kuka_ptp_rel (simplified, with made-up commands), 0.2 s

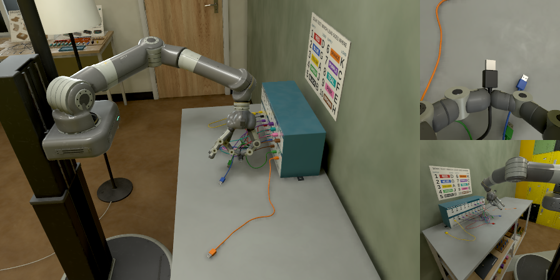R joints -57 84 -77 91 36 82 138, 626 16 126, -7 -42 -91, -99 12 2, 0, tips 0 -12 159, 30 109 168, 0 9 161, -30 116 164. Torso joints 890. Base. Camera 510 -1015 893, 0 83 -55, 100 -4 -5

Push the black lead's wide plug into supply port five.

PTP_REL {A1 3.56, A2 1.90, A3 1.20, A4 -1.60, A5 2.06, A6 2.26, A7 4.58}
